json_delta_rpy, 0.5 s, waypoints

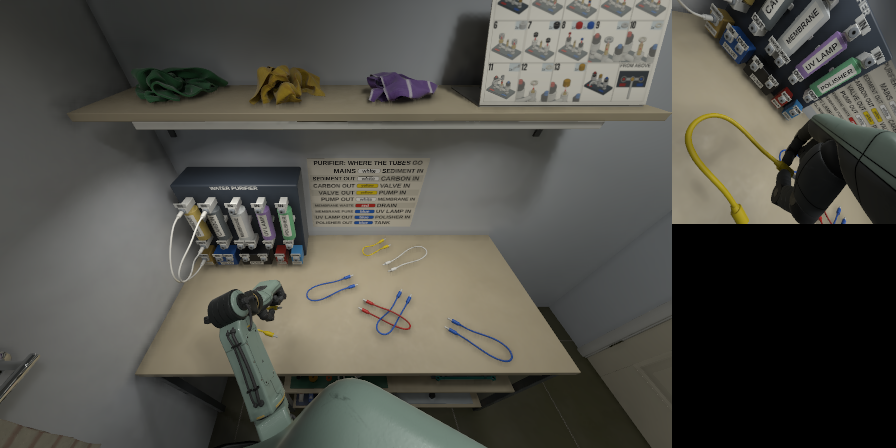R 416 -319 147, -24 -8 -97, 42 -91 -3, 0, tips 23 42 128, 25 69 130, 8 54 76, -13 52 67. Base. Head -63 43. Camera 67 -74 885, 33 -66 -68, -89 -45 0

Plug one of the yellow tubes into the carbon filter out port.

{"arm": {"position": {"x": 6.5, "y": 7.2, "z": -26.3}, "rotation": {"roll": 1.1, "pitch": -0.3, "yaw": 36.8}, "thumb": {"thumb_x": 1.0, "thumb_y": 11.5, "thumb_z": -5.0}, "index": {"index_x": 1.8, "index_y": -11.5, "index_z": -6.0}, "middle": {"middle_x": 0.0, "middle_y": -0.1, "middle_z": 0.3}, "ring": {"ring_x": 0.0, "ring_y": 0.1, "ring_z": 0.0}}, "base": {"forward": 0.1, "left": 0.0, "turn_left": 0.0}, "head": {"pan": 0.2, "tilt": 0.0}}
